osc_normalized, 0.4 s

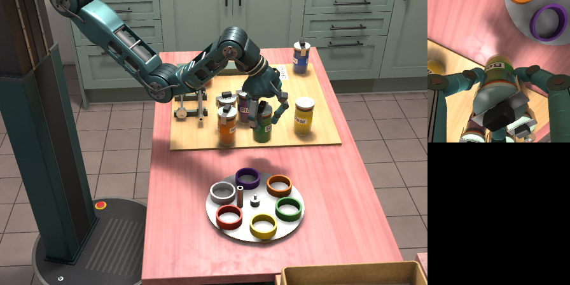R 620 -96 131, 4 -1 -100, -97 -22 -4, 45, tips 0 -31 151, 27 16 151, -27 16 151. Base. Camera 757 -1255 962, -18 77 -61, 98 22 -2

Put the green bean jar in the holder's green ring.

[-0.001, 0.003, 0.050, -0.021, -0.133, 0.001, 0.58, 0.000, 0.000, 0.000, 0.000, 0.000, 0.000, 0.000, 0.000, 0.000, 0.000, 0.000, 0.000]
